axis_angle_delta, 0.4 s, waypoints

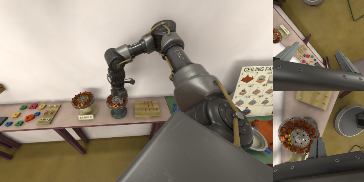R 485 -307 193, -1 0 -100, -98 19 1, 2. L 584 246 498, 0 0 -100, 0 100 0, 110. Base. Head -46 43. Camera 109 -59 693, 51 -53 -68, -72 -69 0

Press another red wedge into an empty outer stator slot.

right position: 0.0 0.0 -0.5; rotation: 0.18 -0.18 -0.97 1.5; gripper: 0.0
left position: -0.1 -0.1 0.0
base: 0.0 0.0 0.0
